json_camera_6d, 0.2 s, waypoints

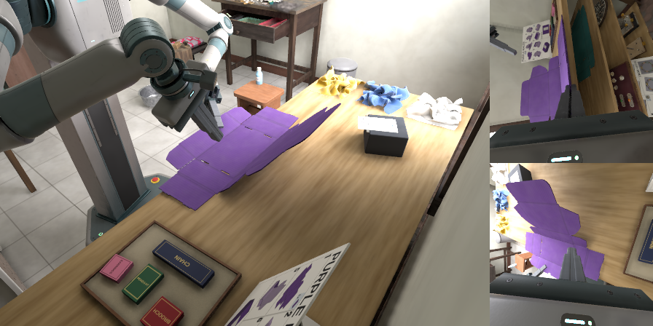R -65 -64 703, 34 45 83, -50 83 -24, 0. L -90 -129 1096, 31 82 -49, -29 57 77, 3. Base. Camera 617, -4 -77 -63
{"right": {"position": [-0.065, -0.064, 0.703], "rotation": [0.798, 0.334, -0.502, -0.501, 0.831, -0.243], "gripper": 0.000}, "left": {"position": [-0.090, -0.129, 1.096], "rotation": [-0.907, 0.099, -0.410, -0.287, 0.570, 0.770], "gripper": 0.003}, "base": [0.000, 0.000, 0.000]}

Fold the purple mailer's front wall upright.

{"right": {"position": [-0.093, -0.059, 0.720], "rotation": [0.805, 0.347, -0.481, -0.518, 0.807, -0.284], "gripper": 0.000}, "left": {"position": [-0.079, -0.129, 1.087], "rotation": [-0.852, 0.024, -0.524, -0.479, 0.370, 0.796], "gripper": 0.000}, "base": [0.000, 0.000, 0.000]}
